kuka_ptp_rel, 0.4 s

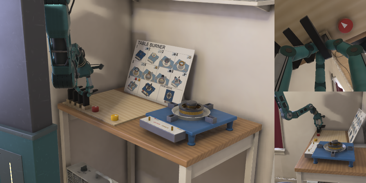R joints -33 11 98 -18 -65 -161, 475 206 87, 12 -3 -99, -96 -25 -11, 12, tips 0 -11 151, 17 10 153, -10 6 150. Torso joints 834. Base. Camera -923 -949 646, 81 50 -29, 52 -85 0

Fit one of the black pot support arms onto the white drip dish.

PTP_REL {A1 4.51, A2 -0.67, A3 8.50, A4 1.03, A5 -8.50, A6 9.53}
GRIP(0.3)
